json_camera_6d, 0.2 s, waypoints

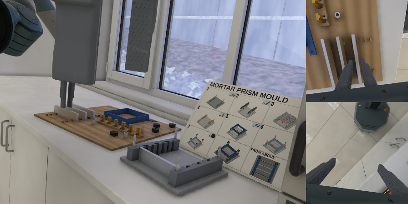R -32 -35 230, -13 97 19, 21 -16 96, 128. L -387 13 1217, -12 97 19, -61 8 -79, 24. Base. Camera 361, 13 -97 -19
{"right": {"position": [-0.032, -0.035, 0.230], "rotation": [-0.968, -0.165, 0.186, 0.213, -0.158, 0.964], "gripper": 0.128}, "left": {"position": [-0.387, 0.013, 1.217], "rotation": [0.786, 0.216, -0.580, -0.606, 0.080, -0.792], "gripper": 0.024}, "base": [0.000, 0.000, 0.000]}

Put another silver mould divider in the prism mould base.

{"right": {"position": [-0.032, -0.035, 0.230], "rotation": [-0.969, -0.165, 0.187, 0.213, -0.159, 0.964], "gripper": 0.128}, "left": {"position": [-0.391, 0.044, 1.223], "rotation": [0.786, 0.216, -0.580, -0.606, 0.080, -0.791], "gripper": 0.025}, "base": [0.000, 0.000, 0.000]}
